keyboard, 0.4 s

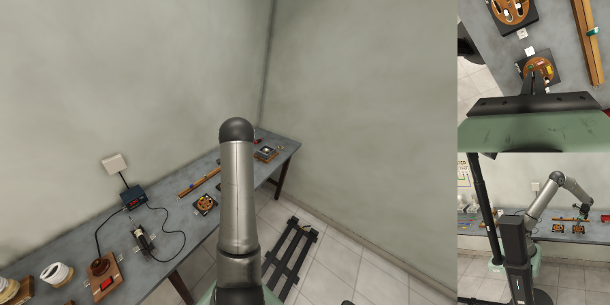R -7 651 620, -24 97 -10, -48 -3 87, 4. Base. Camera 1523, 0 58 81, 100 0 0

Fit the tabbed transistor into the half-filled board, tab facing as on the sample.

> d16 f20 s3 k5 q16 j4 x4
